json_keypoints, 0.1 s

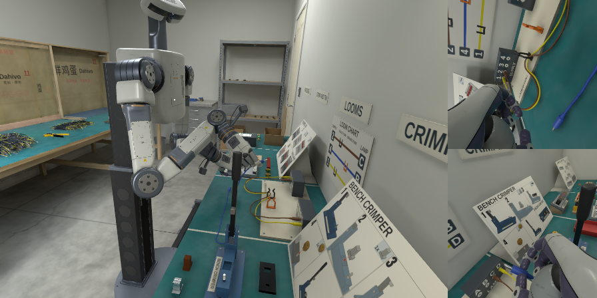R 485 -181 1033, 67 17 -72, 25 -97 0, 0, tips 18 35 106, 19 56 108, 7 45 62, -10 43 55, -22 42 51. L 360 60 873, 6 59 -81, -100 5 -4, 11, tips 18 -28 107, 18 -65 108, 6 -44 74, -10 -40 66, -22 -39 60. Base. Camera 476 -953 1333, -15 94 -31, 99 17 4
{"right": {"points": [404.2, -201.0, 1119.5, 482.4, -170.8, 1033.1, 487.4, -190.4, 1033.1], "thumb": [17.7, 35.3, 105.9], "index": [19.3, 56.2, 107.5], "middle": [6.7, 44.9, 62.0], "ring": [-10.3, 43.0, 55.4], "little": [-22.1, 42.2, 50.9]}, "left": {"points": [352.5, -10.5, 970.0, 344.0, 60.9, 872.7, 375.1, 59.4, 873.9], "thumb": [17.6, -28.4, 106.7], "index": [17.8, -65.4, 107.8], "middle": [5.8, -43.7, 74.0], "ring": [-10.0, -39.9, 66.3], "little": [-21.6, -38.6, 59.9]}, "base": [0.0, 0.0, 0.000]}

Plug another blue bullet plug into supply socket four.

{"right": {"points": [404.6, -200.6, 1119.3, 482.8, -170.6, 1032.8, 487.7, -189.9, 1032.9], "thumb": [19.6, 42.5, 102.8], "index": [19.7, 48.1, 102.6], "middle": [6.7, 45.0, 61.9], "ring": [-10.7, 42.8, 55.5], "little": [-21.6, 41.7, 51.8]}, "left": {"points": [348.2, -13.4, 946.3, 334.9, 56.9, 848.7, 365.4, 57.4, 849.7], "thumb": [17.7, -28.4, 106.7], "index": [18.0, -65.5, 107.6], "middle": [5.7, -43.8, 74.2], "ring": [-10.0, -39.8, 66.3], "little": [-21.4, -38.6, 60.0]}, "base": [-0.1, 0.1, 0.000]}
